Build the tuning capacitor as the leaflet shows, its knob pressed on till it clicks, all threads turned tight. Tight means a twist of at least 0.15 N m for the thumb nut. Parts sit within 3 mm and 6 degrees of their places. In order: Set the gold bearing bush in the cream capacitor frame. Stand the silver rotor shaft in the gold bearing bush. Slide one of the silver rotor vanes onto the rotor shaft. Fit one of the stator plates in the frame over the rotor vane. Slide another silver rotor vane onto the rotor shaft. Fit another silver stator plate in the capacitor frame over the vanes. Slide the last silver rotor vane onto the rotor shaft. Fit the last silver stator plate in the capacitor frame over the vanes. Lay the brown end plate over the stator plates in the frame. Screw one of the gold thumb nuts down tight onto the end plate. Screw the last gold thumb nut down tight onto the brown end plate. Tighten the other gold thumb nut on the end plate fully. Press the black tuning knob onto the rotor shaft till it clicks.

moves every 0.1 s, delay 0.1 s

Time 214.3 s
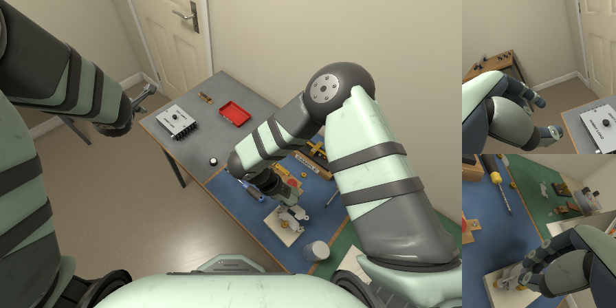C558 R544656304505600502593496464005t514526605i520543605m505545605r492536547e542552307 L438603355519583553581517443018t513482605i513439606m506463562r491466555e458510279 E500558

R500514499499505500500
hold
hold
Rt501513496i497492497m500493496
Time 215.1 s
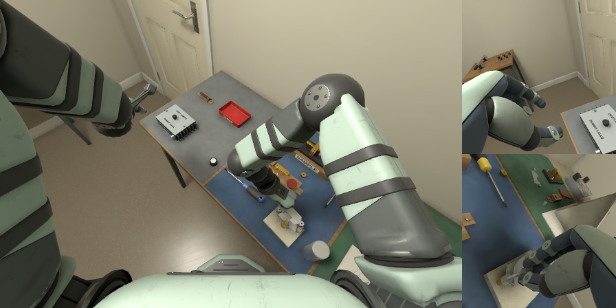C558 R544660304506600500590494456005t514527605i519544606m505545605r492536547e542557308 L438603355519583553581517443018t513482605i513439606m506463562r491466555e458510279 E500558

R502500499
hold
hold
R500500498
R502502495500499499500
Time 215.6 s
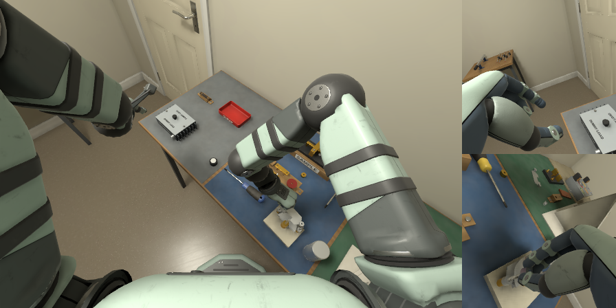C558 R544661304506600500590494456005t514527605i519544606m505545605r492536547e542557308 L438603355519583553581517443018t513482605i513439606m506463562r491466555e458510279 E500558

R504503492
R504502493
hold
Rt499513496m500494497
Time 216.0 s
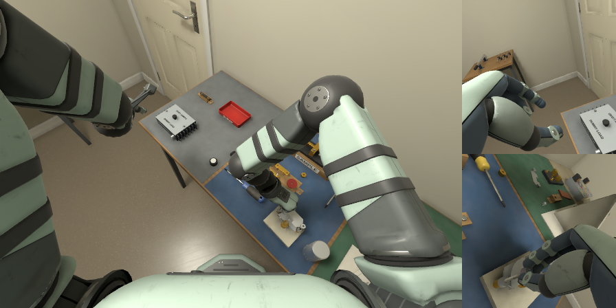C558 R545662302507600500590494457005t514527605i519544606m505545605r492536547e542558308 L438603355519583553581517443018t513482605i513439606m506463562r491466555e458510279 E500558

hold
hold
R500500499500501498500
R500501498499502497500
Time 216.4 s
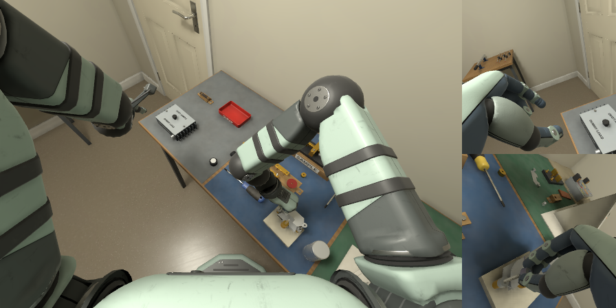C558 R545662302507600500590493456005t513526605i519543606m506545605r492536547e542558308 L438603355519583553581517443018t513482605i513439606m506463562r491466555e458510279 E500558

R500502498
R500502499
R501503499
R501503499
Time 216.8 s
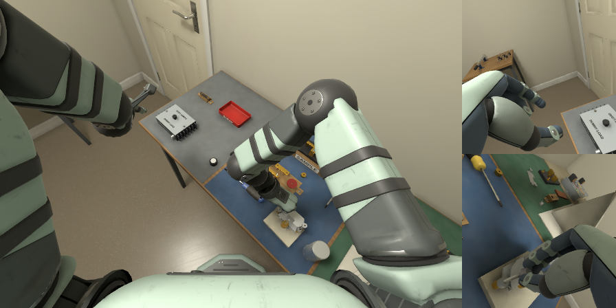C558 R545663302510600499589491455005t512526605i519543606m506545605r492536547e541560308 L438603355519583553581517443018t513482605i513439606m506463562r491466555e458510279 E500558

R501503499
R501502499
R501501499t502514496i499494497
R500501500
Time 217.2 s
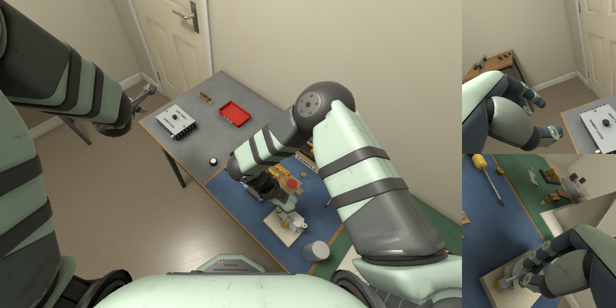C558 R546664302510600499589491455006t512526605i519543606m506545605r492536547e540561308 L438603355519583553581517443018t513482605i513439606m506463562r491466555e458510279 E500558

R499501500
R498501499
R499501498
R500501497
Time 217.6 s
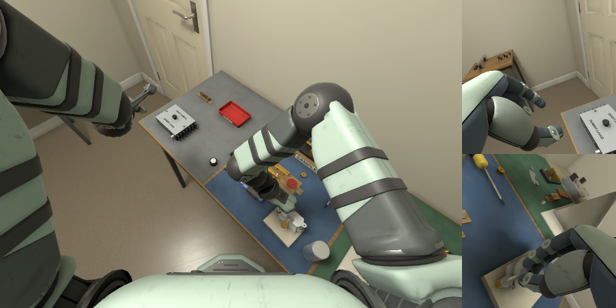C558 R545664302510599499589491455005t513526605i520543605m506545605r492536547e540562308 L438603355519583553581517443018t513482605i513439606m506463562r491466555e458510279 E500558

R501502498
R501502499
hold
hold
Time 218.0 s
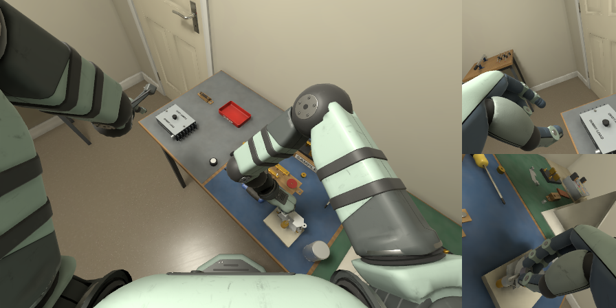C558 R545665302510600499589491455006t513526605i520543605m506545605r492536547e540562308 L438603355519583553581517443018t513482605i513439606m506463562r491466555e458510279 E500558

hold
R501495499
R501490499
R501487499m499493496
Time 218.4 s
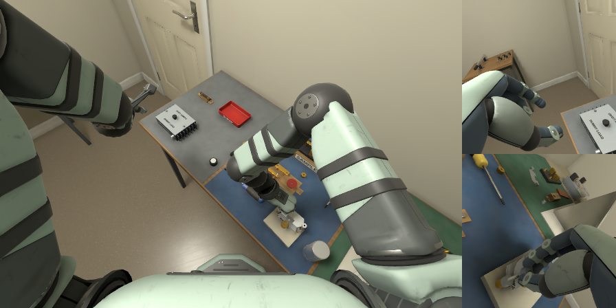C558 R545663302510600499589491455005t513526605i520543605m506545605r492536547e540561308 L438603355519583553581517443018t513482605i513439606m506463562r491466555e458510279 E500558

R500488499
R500492499
hold
hold
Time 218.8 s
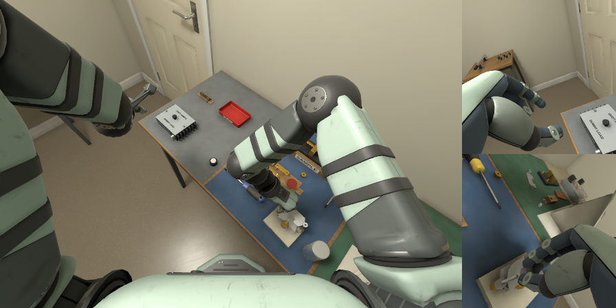C558 R545660302510600499589491455005t513526605i520543605m506545605r492536547e541558308 L438603355519583553581517443018t513482605i513439606m506463562r491466555e458510279 E500558

hold
R502502499498501504500
R502504499496503507500
R502503500
R501501499498501502500
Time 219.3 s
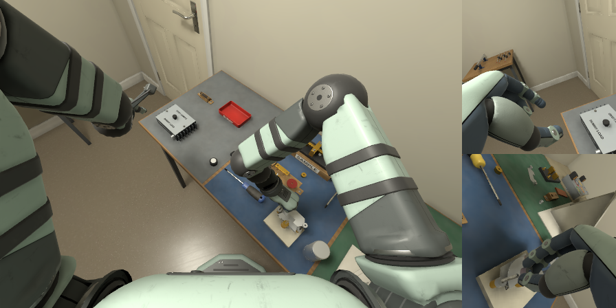C558 R546661302504600495588494453005t513526605i520543605m506545605r492536547e545558309 L438603355519583553581517443018t513482605i513439606m506463562r491466555e458510279 E500558

hold
hold
hold
hold
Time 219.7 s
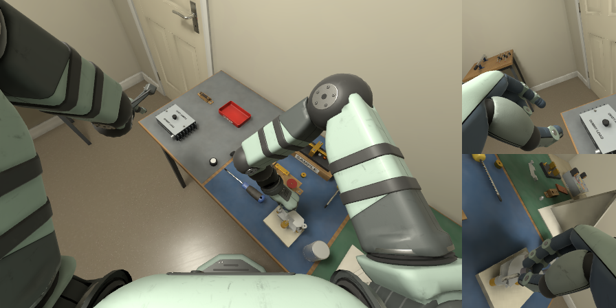C558 R545661302503600494588494453005t513526605i520543605m506545605r492536547e545558309 L438603355519583553581517443018t513482605i513439606m506463562r491466555e458510279 E500558

R501501500500501501500
R501502500500501502500
R501502499
R501503498500500501500
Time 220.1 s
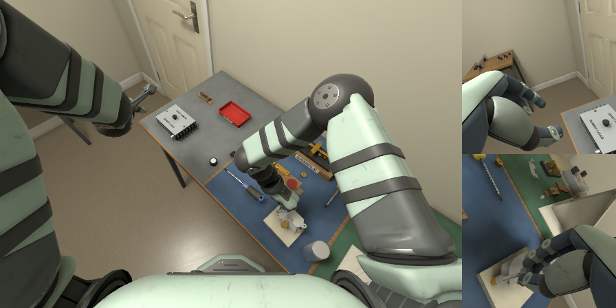C558 R545662302502600494588496452005t513526605i520543605m506545605r492536547e546558309 L438603355519583553581517443018t513482605i513439606m506463562r491466555e458510279 E500558

R501503499
R500503499
R501502499
R501502498
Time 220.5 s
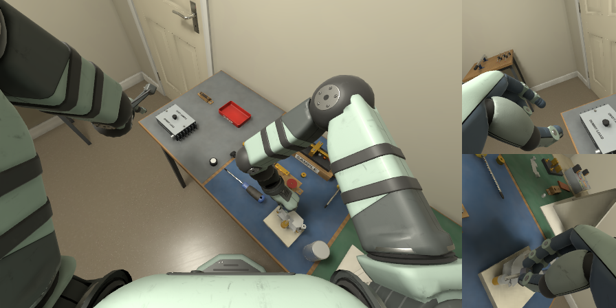C558 R546663302501600494588496452005t513526605i520543605m506545605r492536547e546559309 L438603355519583553581517443018t513482605i513439606m506463562r491466555e458510279 E500558

R501501499
R500501500
R499501500
hold
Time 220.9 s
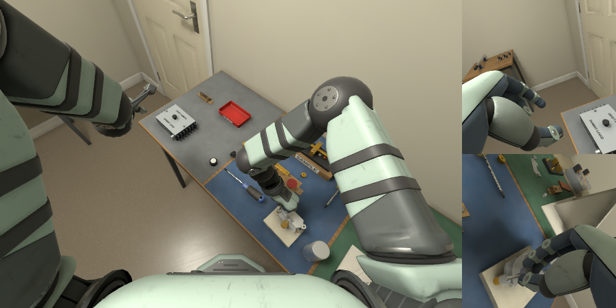C558 R546664302501600494588496452005t513526605i520543605m506545605r492536547e546560309 L438603355519583553581517443018t513482605i513439606m506463562r491466555e458510279 E500558

R499500498
R500501497
R501502498
R501502499
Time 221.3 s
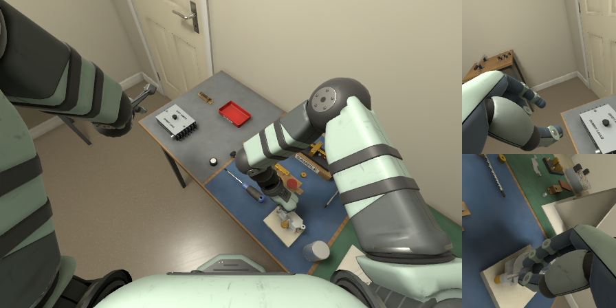C558 R545665302501600494588496452005t513526605i520543605m506545605r492536547e546560309 L438603355519583553581517443018t513482605i513439606m506463562r491466555e458510279 E500558

hold
hold
hold
R500501500500499499500
R500502500500498498500
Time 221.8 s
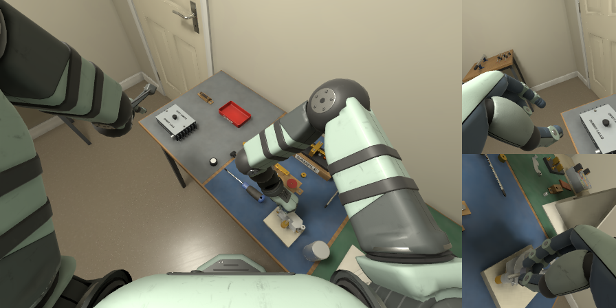C558 R546665302501600494588496452005t513526605i520543605m506545605r492536547e546561309 L438603355519583553581517443018t513482605i513439606m506463562r491466555e458510279 E500558

R500504500500499499500
R500505499500501500500
R500505499500500500500t502514496i498495498
R501505499500498500500
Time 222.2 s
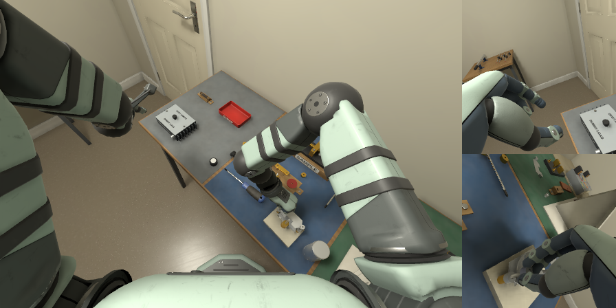C558 R546667302502600494588495453005t513526605i520543605m506545605r492536547e544563309 L438603355519583553581517443018t513482605i513439606m506463562r491466555e458510279 E500558

R501504499500499500500
R500503499500501500500
hold
hold
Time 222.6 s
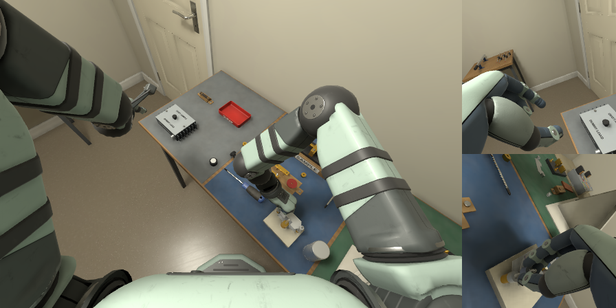C558 R546669302503600494588495454006t514526605i520544605m506545605r492536547e544564309 L438603355519583553581517443018t513482605i513439606m506463562r491466555e458510279 E500558

hold
R500501499500499501500
R500502500500499502500
R501504500500501502500
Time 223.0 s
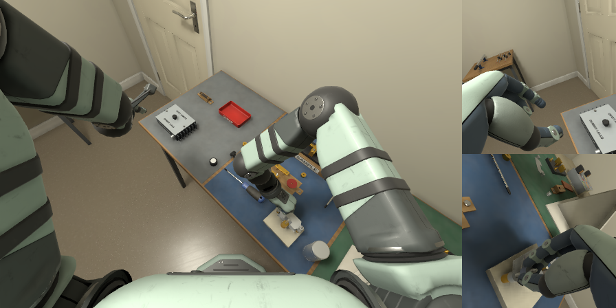C558 R545669302502600493589495454006t514526605i520544605m506545605r492536547e544564309 L438603355519583553581517443018t513482605i513439606m506463562r491466555e458510279 E500558

R501505499500503501500
R500506499500501500500
R500505500499498500500t501513496i499494498m498492496
R500504500499498499500
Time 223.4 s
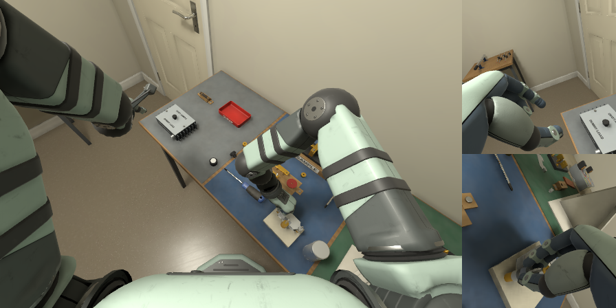C558 R545671302501600493588496453006t514526605i520544605m506545605r492536547e544566310 L438603355519583553581517443018t513482605i513439606m506463562r491466555e458510279 E500558

R500503499498500499500
R500501499499501499500
R500500499
hold
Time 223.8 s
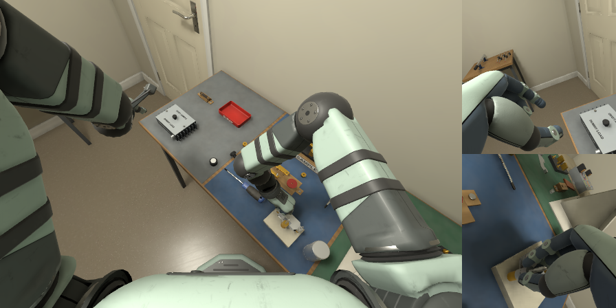C558 R545672302502600491588494453004t514527605i521544605m504544605r492536547e543567309 L438603355519583553581517443018t513482605i513439606m506463562r491466555e458510279 E500558

hold
Rt500507498i499497499m500497498
Rt500499500i500499500m500499500
Ri500501500m500501500
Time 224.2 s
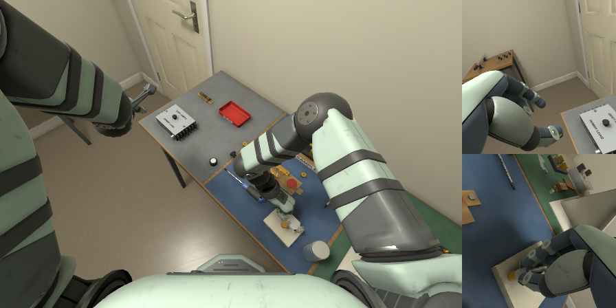C558 R545673302502600491588494453005t513527605i521544606m504544605r492536547e543567309 L438603355519583553581517443018t513482605i513439606m506463562r491466555e458510279 E500558

hold
Rt500499500i500501500m500501500
Ri500502500m500501500
Rt500495500i500506500m500505500
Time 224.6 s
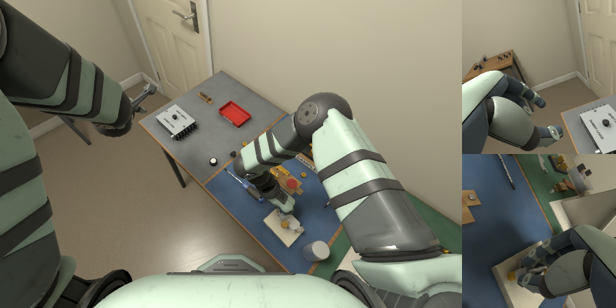C558 R545673302502600491588494453008t513525605i521545606m503546605r492536547e543567309 L438603355519583553581517443018t513482605i513439606m506463562r491466555e458510279 E500558

Rt500494499i499512499m500511499r500499504
Rt500496499m501510500r500498505
Rt500499500r500498506
Rt500501500i500502500m501502501r500499505
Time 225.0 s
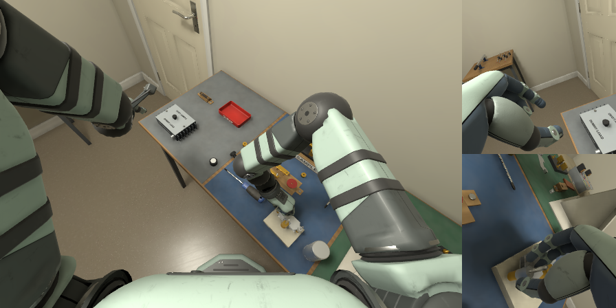C558 R545673302502600491588494453024t513520604i520556605m504556605r492534551e543567309 L438603355519583553581517443018t513482605i513439606m506463562r491466555e458510279 E500558

hold
R500494499m501500500
R500483500r500500501
R500473501
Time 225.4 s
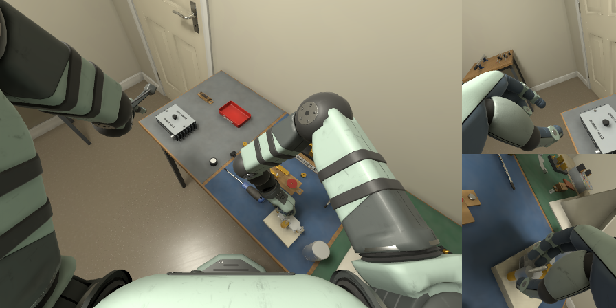C558 R545671302502600491588494453023t513521604i520557605m505557605r492534555e543565309 L438603355519583553581517443018t513482605i513439606m506463562r491466555e458510279 E500558

R500466502
R500471501
R500484500
R501496499
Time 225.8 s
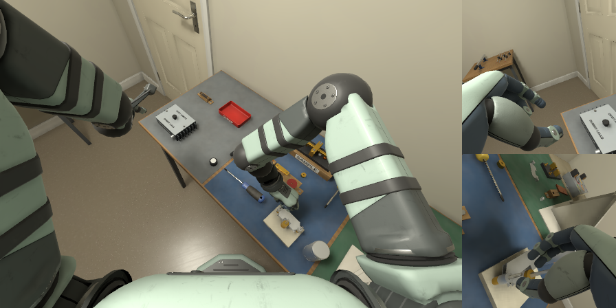C558 R545660303502600491588494453023t513521604i520557605m505557605r492533555e545557309 L438603355519583553581517443018t513482605i513439606m506463562r491466555e458510279 E500558

R501500499
hold
hold
hold
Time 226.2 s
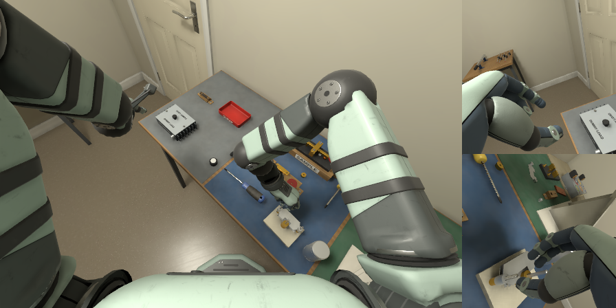C558 R545659303502600491588494453023t513521604i520557605m505557605r492533555e545556308 L438603355519583553581517443018t513482605i513439606m506463562r491466555e458510279 E500558

Rt499497501i499505502m500497498
Rt499488502i498515503m499487488
Rt499477500i496525500m499480472
Rt500473498i495525497m500485468
Rt501479497i495517496m501493472
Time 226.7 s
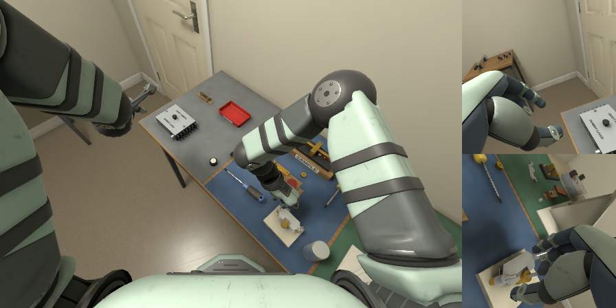C558 R545659303502600491588494453046t512501606i517581606m504538579r492533555e545556308 L438603355519583553581517443018t513482605i513439606m506463562r491466555e458510279 E500558

Rm501498486
Rt500496499i498503499
Rm500500497
R503499500500499500500t500501500i499493501m500501497
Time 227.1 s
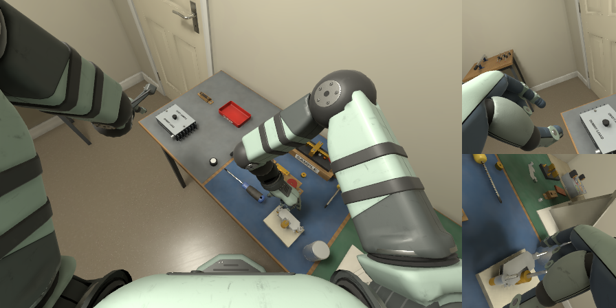C558 R545659303502600491588494453061t513490603i513589604m505536565r492533555e545556308 L438603355519583553581517443018t513482605i513439606m506463562r491466555e458510279 E500558

R515499503502494499500t500505501i500489501
R529500507505488498500t500508501i500489501
R538500509507484498500t500510501i500491500
R542500510508482498500t500511500i500491500
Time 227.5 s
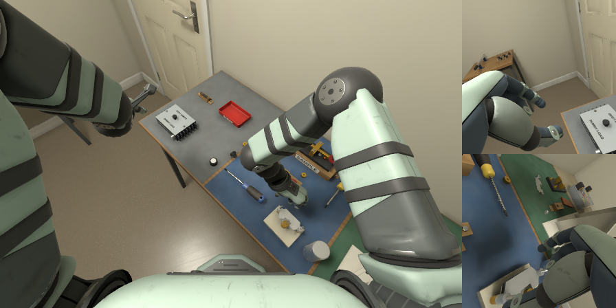C558 R555659306505600497594494466047t513497605i513576605m505537562r492533555e548554308 L438603355519583553581517443018t513482605i513439606m506463562r491466555e458510279 E500558

R544500510508482499500t500511500i500490500
R544500510508481499500t500511500i500489500e521497500
R544500510508481499500t500511500i500494500e525498500
R544500510508481500500t500510500i500495500
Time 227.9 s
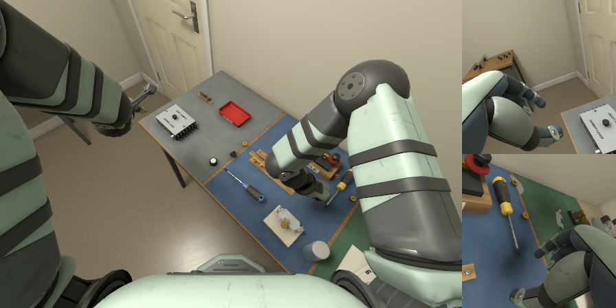C558 R573659311505599510600496492028t513511605i513564605m505537562r492533555e557551308 L438603355519583553581517443018t513482605i513439606m506463562r491466555e458510278 E500558

R544500511508482500500t499500500i500497500
R544500511508482501500t500503499i500492499m500500498r500501499
R545499511508482501500t500500499i500499500m500499500r500500501
R545499511508481502500t500501500i500500501m500500501r500500501
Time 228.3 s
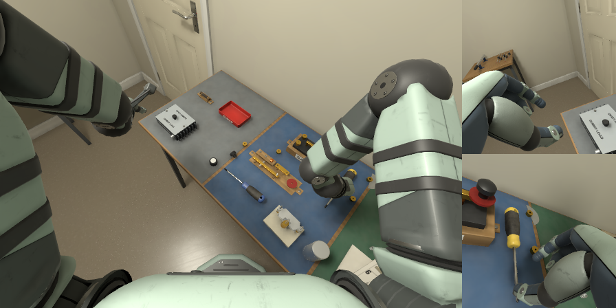C558 R591660317499598521598497518020t513515604i513559605m505537561r492534555e571550306 L438603355519583553581517443018t513482605i513439606m506463562r491466555e458510278 E500558

R543500510507481503500t500505500i500497500m500500501r499500500
R543500510507482503500t500500501i500501500r499500500
R541500510507483503500t500501501
R538499510506484503500
